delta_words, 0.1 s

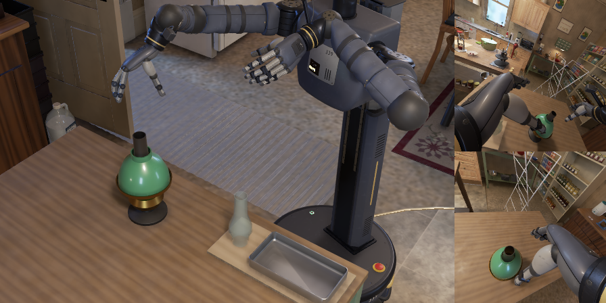R -237 903 1393, 7 95 -30, -97 0 -25, 96, tips 15 -12 123, 21 106 124, 4 106 125, -13 107 122, -28 104 102. L 61 770 1339, -88 47 10, 18 13 97, 96, tips 15 12 123, 21 -106 124, 4 -106 125, -12 -107 122, -28 -104 102. Camera 1288, 0 62 79, 100 0 0

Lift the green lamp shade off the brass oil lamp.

R left 4 down 16 near 8 close 11t500512501i500488501m500488500r500488500l500491505 L right 0 tipaway 0 close 11t500489501i500512501m500512500r500512500l500509505
